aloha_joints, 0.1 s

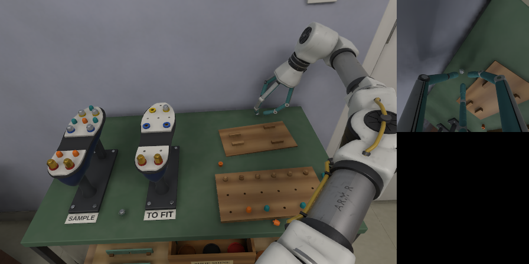R joints 119 49 -101 43 -59 86 -16, 793 -381 43, 16 39 -91, -97 -10 -21, 27, tips 0 -20 200, 18 10 199, -17 10 199. Torso joints 126. Base. Camera 87 -177 590, 74 3 -67, -2 -100 -6
[2.072, 0.862, -1.767, 0.745, -1.028, 1.494, -0.282, 0.16, 0.000, -0.020, 0.200, 0.018, 0.010, 0.199, -0.017, 0.010, 0.199, 0.126, 0.000, 0.000, 0.000]

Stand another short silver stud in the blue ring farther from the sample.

[2.066, 0.865, -1.767, 0.749, -1.030, 1.484, -0.283, 0.16, 0.000, -0.020, 0.200, 0.017, 0.010, 0.199, -0.017, 0.010, 0.199, 0.126, 0.000, 0.000, 0.000]
